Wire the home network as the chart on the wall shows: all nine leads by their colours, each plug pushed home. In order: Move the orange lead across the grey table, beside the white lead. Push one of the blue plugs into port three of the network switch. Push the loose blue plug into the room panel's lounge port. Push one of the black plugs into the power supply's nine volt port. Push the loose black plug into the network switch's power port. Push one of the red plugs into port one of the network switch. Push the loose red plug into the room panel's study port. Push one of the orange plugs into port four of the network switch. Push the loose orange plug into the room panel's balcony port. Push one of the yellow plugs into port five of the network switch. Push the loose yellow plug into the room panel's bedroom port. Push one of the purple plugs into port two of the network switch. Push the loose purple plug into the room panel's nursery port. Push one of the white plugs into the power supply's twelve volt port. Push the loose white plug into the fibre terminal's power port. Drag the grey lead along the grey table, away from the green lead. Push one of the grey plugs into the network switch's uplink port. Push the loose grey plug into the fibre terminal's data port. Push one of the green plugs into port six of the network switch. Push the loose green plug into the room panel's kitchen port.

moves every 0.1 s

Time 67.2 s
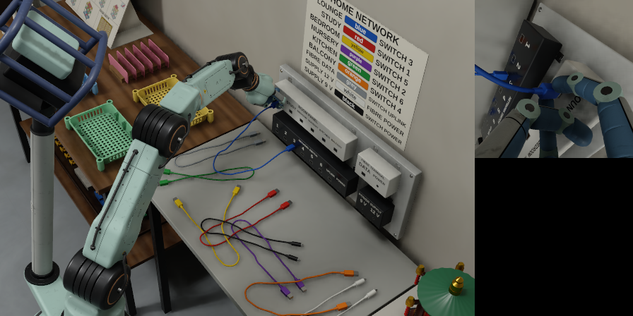C544 R527807625553577535564437544023t500529602i515500641m486498640e454749527

Ri510506498m489506498
Ri511507500m489507501
Ri501505504m498506505
Ri495503505m505505505
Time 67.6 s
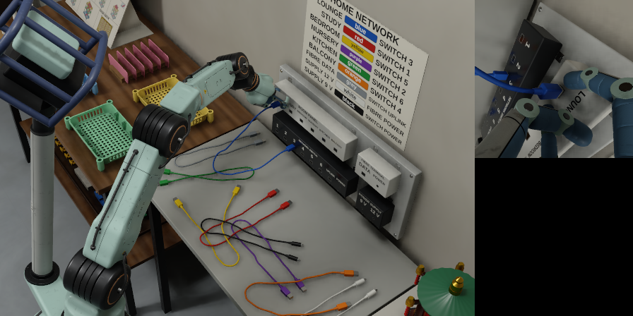C544 R527807625553577535564436544036t500529602i524506641m476506643e454749527

Ri485501502m507503504
Ri483505502m509503504
Ri482507501m511503503
Ri485507501m511505503
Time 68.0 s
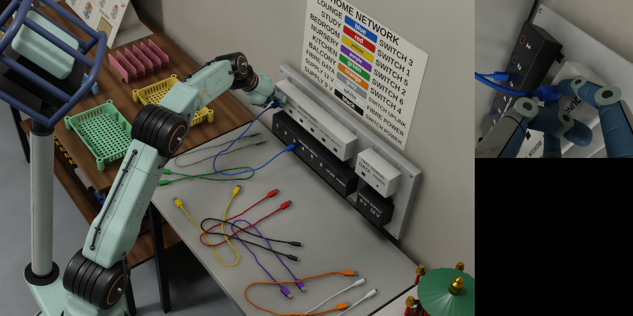C544 R526807625553577535564436544023t500529602i511507645m484506647e454749527

Ri493510502m508508501
Ri500511502m506510499
Ri506512500m502512497
Ri508511498m496515497
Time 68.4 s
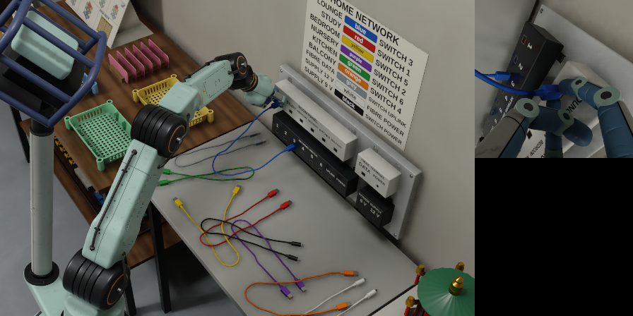C544 R526807625553577535564437544025t500529602i513508646m485509647e454748527

Ri509509498m494514497
Ri511507498m492511497
Ri511509499m492513499
Ri511510502m492512503
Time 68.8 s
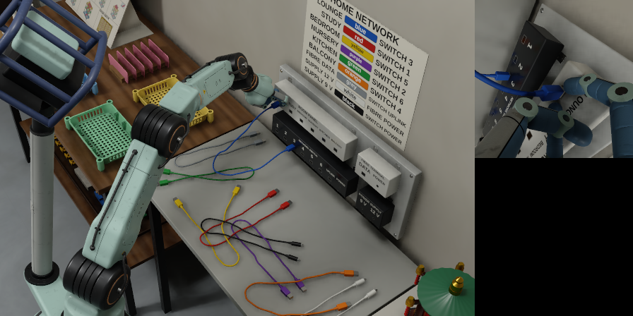C544 R526807625553577535564437544032t500529602i519511641m482512641e454749527

Ri508511505m497509506
Ri500507505m505503504
Ri491504503m511498502
Ri485502501m512496501
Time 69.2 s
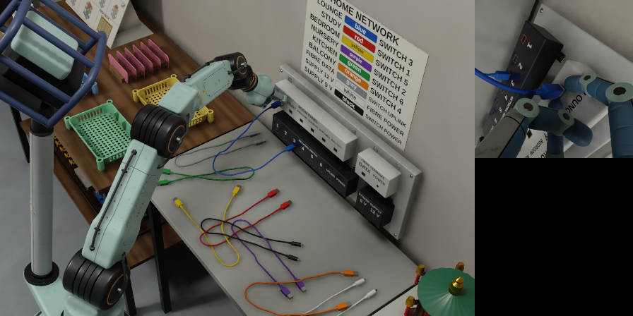C544 R526807625553577535564436544028t500529602i518510644m487510644e453748527

hold
hold
Ri507504501m491503501
Ri512507500m488505499
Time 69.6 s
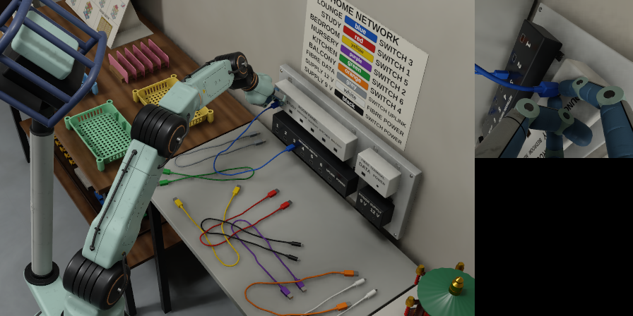C544 R526806625553577535564436543023t500528602i513508644m487508645e454748527

Ri512507499m488504498
Ri514509501m489506498
Ri514512503m491508500
Ri511514506m496509504
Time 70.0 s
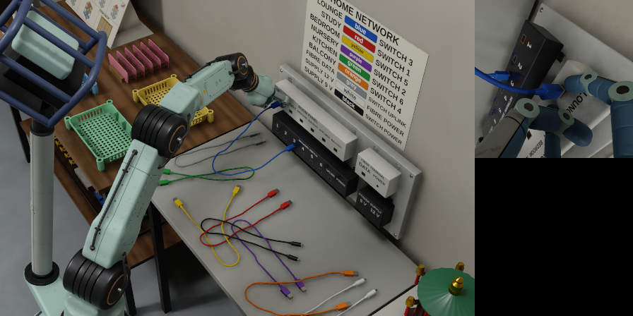C544 R526807625553577535564437544035t500529602i521509641m478510642e454749527

Ri501512505m506507504
R500501500500499501500i492510504m516503502
R495502497i485509502m517504501
R491503494500499502500
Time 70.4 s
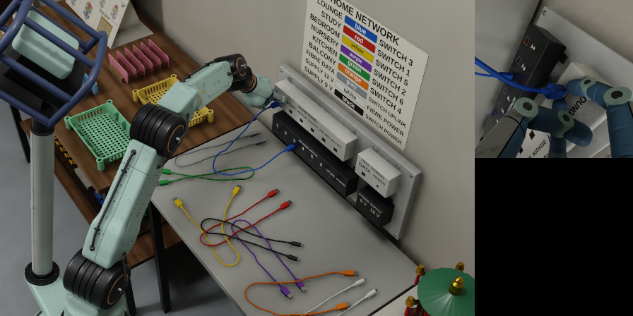C544 R525807624552578535564437544031t500529602i516515645m488515645e453747526

R488503492499498502500i499493499m494493500
R490502493i506483495m489485497
R494502497i510483496m486486496
Ri510484494m493493497
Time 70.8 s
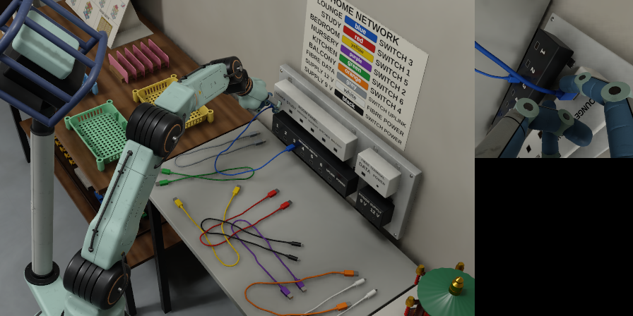C544 R521808621550579536564438546031t500529602i519504642m479503643e451744523

R500500500i504496499m501503501
Ri498505503m505506503
Ri495509505m505506503
Ri495508505m504503502
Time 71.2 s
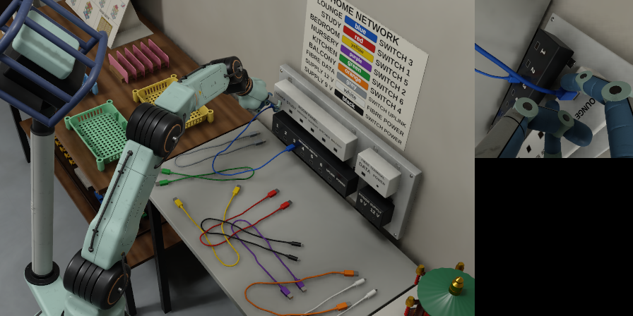C544 R521808621550579536564439546030t500529602i519507645m482509646e451744523

hold
hold
hold
hold
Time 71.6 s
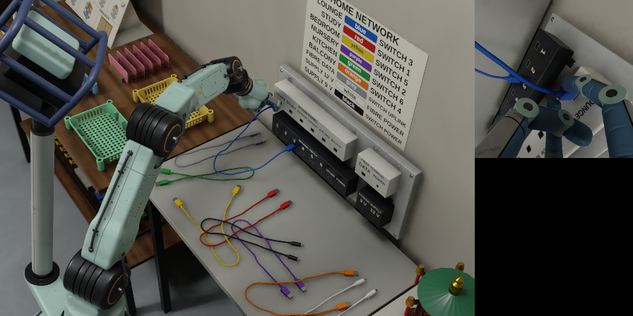C544 R521808621550579536564439546029t500529602i517510647m483509646e451744523

hold
hold
hold
hold
R498501499
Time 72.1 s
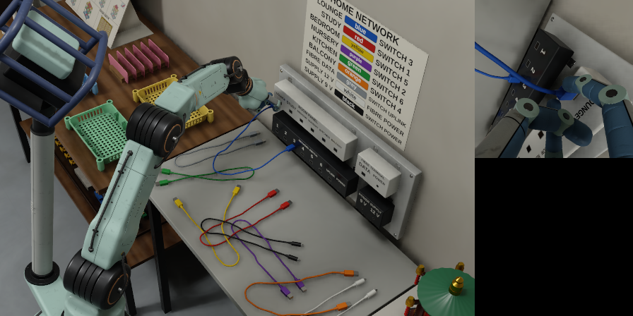C544 R521808621550579536564439546029t500528602i517510647m484509646e451744523

R497502498
hold
R499500500
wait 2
Ri492495500m508495500
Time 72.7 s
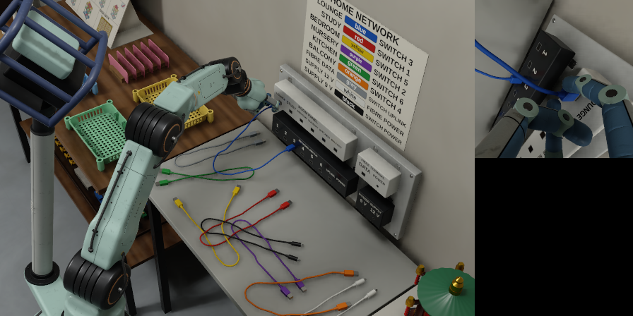C544 R520809621550579536564438546029t500529602i517510647m484509646e451744522

Ri487492497m513493497
Rm512493497
Ri487494495m510495496
Ri484493493m514495495
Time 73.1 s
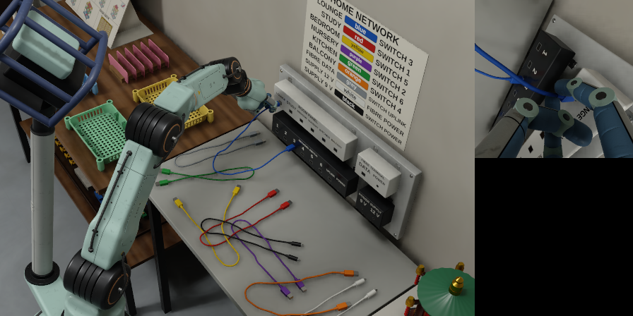C544 R520809621550579536564439546017t500529602i509504646m491503646e451744522

Ri481493490m518494492
Ri479493488m521495490
Ri476493484m524496486
Ri475495484m526497484
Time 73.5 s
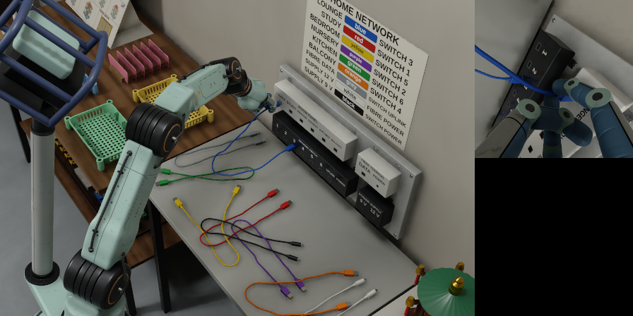C544 R520809621550579536564438546014t500529602i508502647m492501647e451744523

Ri474496484m526499484
hold
hold
R500499500
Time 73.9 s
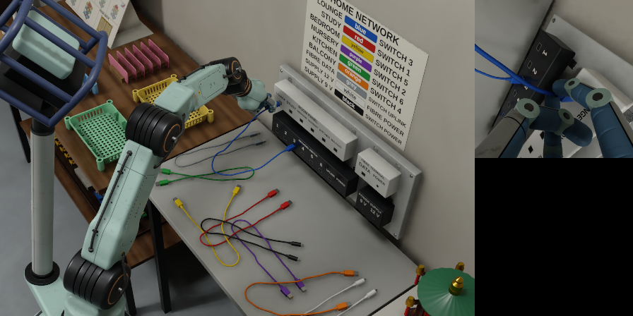C544 R520809621550579536564439546014t500529602i508502647m493502646e451744523

R503499501
R505498502
R506497503i492501496m506502497
R506498503i489503494m508504496
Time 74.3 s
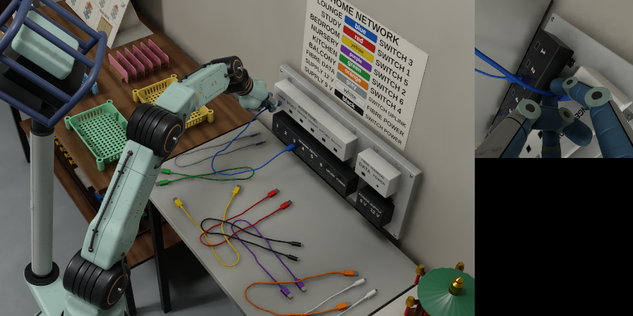C544 R521808621550579535564439546014t500528602i509499645m492498645e452745523

R507499504i485506492m511508495
R508499504i481509490m515512494
R509499505i480509490m517512494
R510499505i479508491m518511495
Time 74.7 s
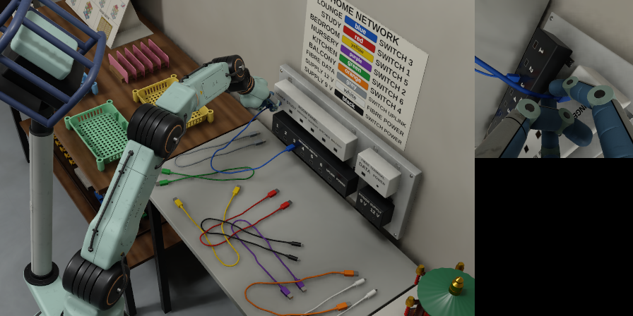C544 R522808622550579535564439547014t500529602i508498642m492498643e452746524

R511499506
R511499506
R501501500500500500500
hold
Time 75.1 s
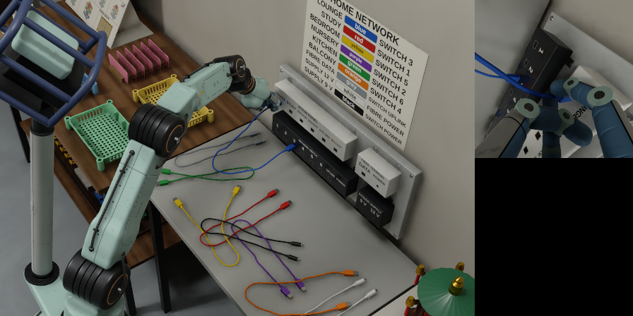C544 R523808622549580535565440547014t500529602i508500644m492499644e453746524

hold
hold
hold
hold
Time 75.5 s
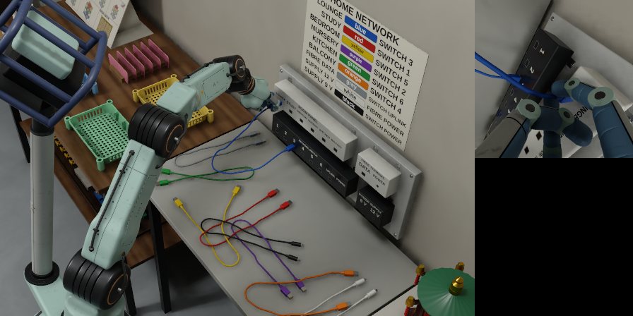C544 R522808622549580535565440547014t500529602i508501644m492501645e452746524

hold
hold
hold
R503498501501501499500i499501500m501501500
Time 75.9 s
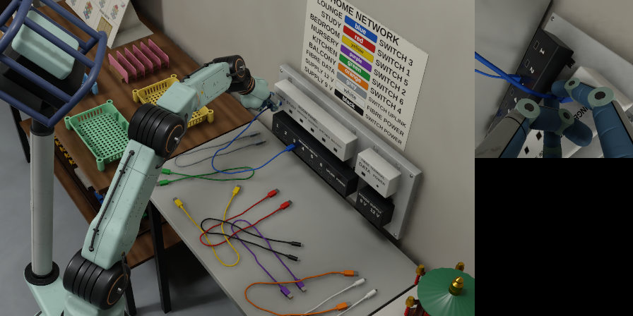C544 R522808622549580535565440547014t500529602i508502644m492501645e452746524

Ri511506499m489506499
R503498501501500499500
Ri509509499m490508499
Ri509509498m490509499
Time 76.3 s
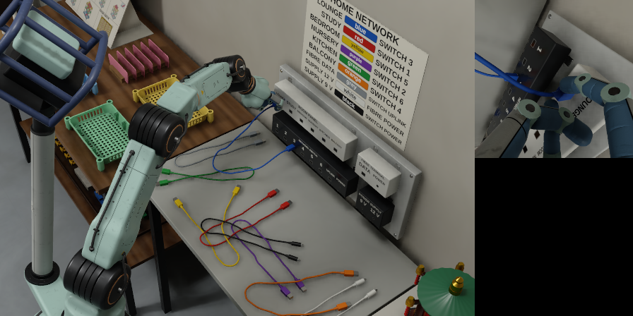C544 R523808622550579535564439546028t500528602i517508643m482507643e452746524

Ri505505501m496505501
Ri501502503m499502503
Rm502500503
Ri497499502m503499502
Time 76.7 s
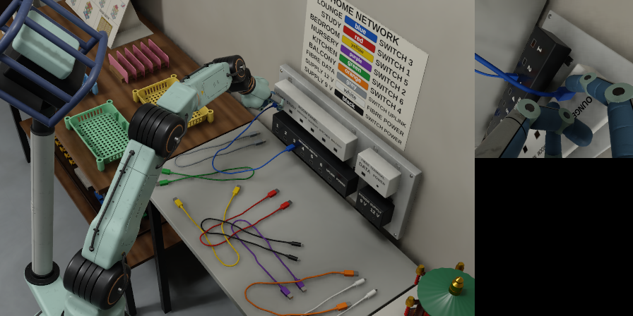C544 R523808622550579535564439546034t500529602i521511645m479511646e452746524

Ri498499502
Ri498499501
hold
Ri499500500
R500498499
R496491495
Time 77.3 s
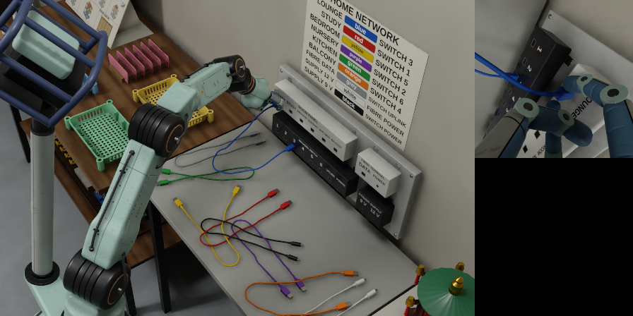C544 R523808622550579535564439546031t500529602i518510647m482510646e452745524

R492483488
R491478475499502501500
R492479463498505503500
R497487452496510507500m500501500
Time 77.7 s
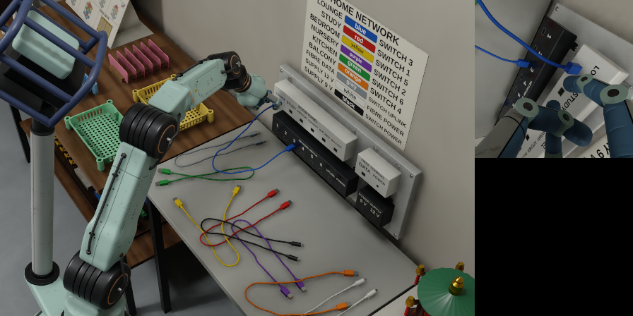C544 R519799611550580533567440544031t500529602i518510647m482510646e449738515

R501497445494514511500
R506504441493518514500
R509509441493520516500
R512513443494521517500
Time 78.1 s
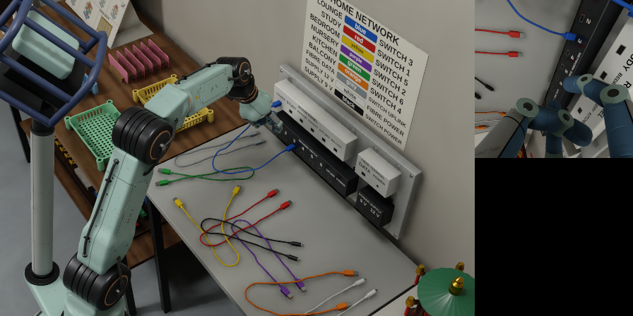C544 R521801586539591515586458530031t500529602i518510647m482511646e448734506

R513517443495521518500
R514520444496521518500
R515522446497521517500
R516525446499521517500
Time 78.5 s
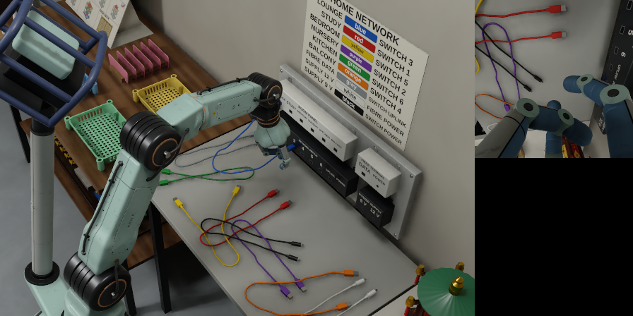C544 R526809562516599501599484502031t500528602i518510647m482511646e453735503

R516527447500520517500
R516530448502519516500
R516532450503518515500
R516536451503516514500
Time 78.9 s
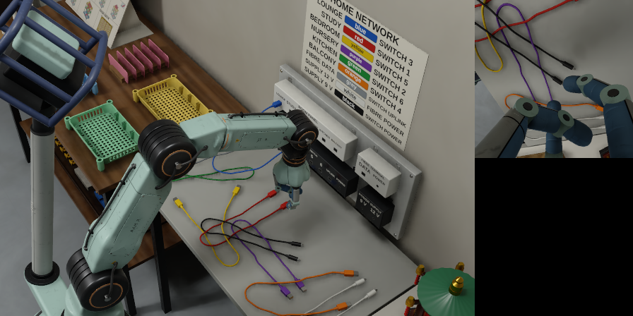C544 R532822539492600503596508473031t500529602i518510647m482511646e463738499

R514538456503514512500
R511538465502510508500
R508536474501506504500
R504529485
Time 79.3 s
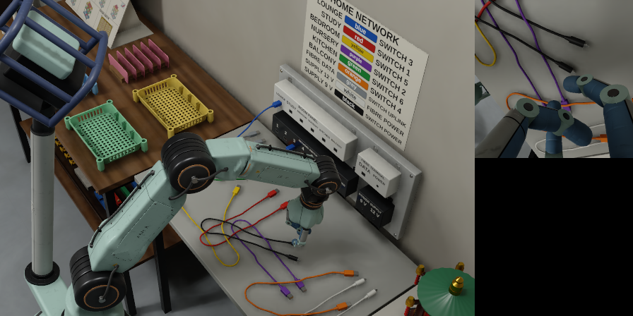C544 R536836525480598509589522460031t500529602i518510647m482511646e473744496

R502521493500501500500
R501511498
hold
hold
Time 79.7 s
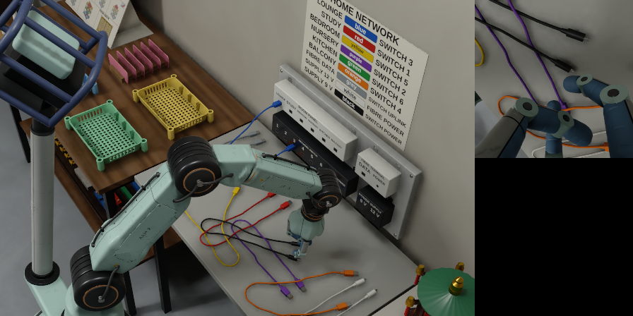C544 R537844522480597510588523459031t500529602i518510647m482511646e475746495

hold
R497507502500498500500
R494514505500497500500
R491519508500496500500
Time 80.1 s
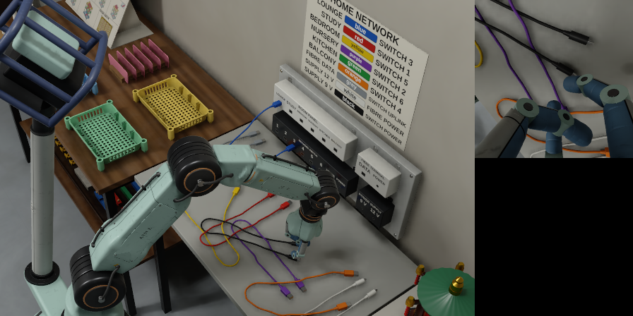C544 R536847523480597509589522461031t500529602i518510647m482511646e475746496

R489523509500496500500
R490525508500496500500
R493523506500497500500
R496519504500498500500
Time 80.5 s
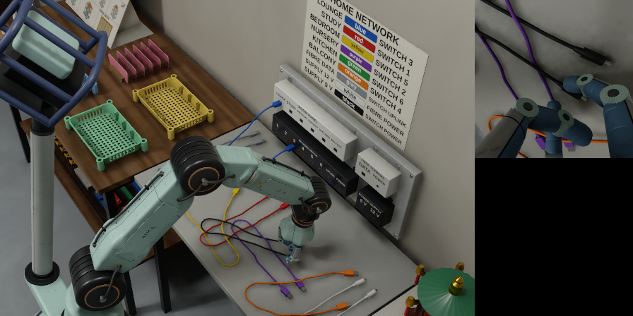C544 R532857526479597508591522466031t500529602i518510647m482511646e477749499

R498514502
R500506500
hold
Ri501502501m500500501
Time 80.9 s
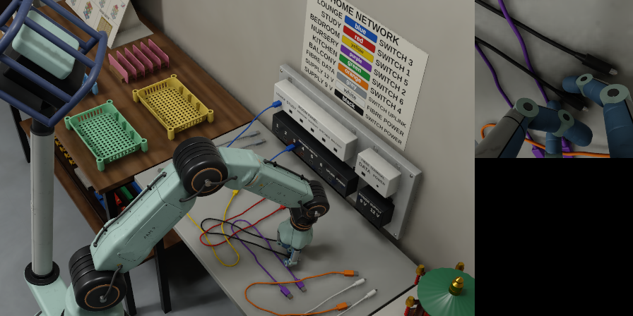C544 R532860527479597508592522467031t500529602i518510646m482510646e478750500

Rm500500502
Ri492496501m510495501
Ri483491494m521488488
Rm520489487
Ri488494494m515492487
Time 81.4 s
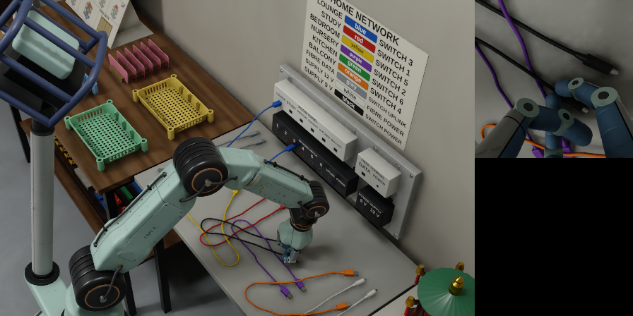C544 R532861527479597508592522467014t500529602i510503645m494501642e478750500

R500500500i490498496m510498493
Ri490500497m510500494
hold
Rm511500494
